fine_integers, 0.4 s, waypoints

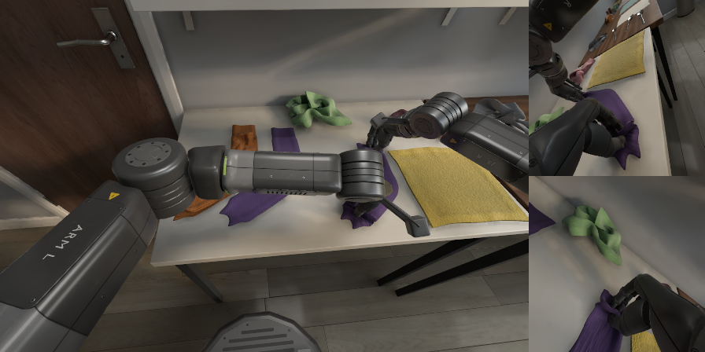R 595 -380 16, 1 0 -100, 100 -7 1, 8, tips 15 32 125, 21 54 126, 4 57 125, -13 49 122, -28 54 110. L 391 -271 16, 0 0 -100, -53 85 0, 3, tips 15 -36 125, 21 -54 126, 4 -53 125, -13 -49 121, -28 -57 109. Base. Head -5 42. Camera 162 -10 468, 61 -6 -79, -9 -100 1
59466,-37984,1640,22967,21349,119,842,1461,3218,12485,2114,5425,12609,388,5694,12544,-1262,4910,12189,-2789,5442,10952,39114,-27067,1622,-8619,30209,12,326,1468,-3570,12487,2107,-5447,12596,410,-5345,12533,-1286,-4899,12148,-2772,-5699,10939,0,0,0,-874,7316

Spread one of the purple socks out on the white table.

59068,-37949,1240,22985,21366,77,0,1469,4181,12430,2114,4725,12509,386,4768,12475,-1260,4676,12160,-2789,4842,10952,39296,-27284,1222,-8547,30268,-13,0,1533,-4624,12266,2025,-4592,12412,404,-4904,12469,-1280,-4673,12118,-2779,-4941,10941,-17,7,-1,-877,7286
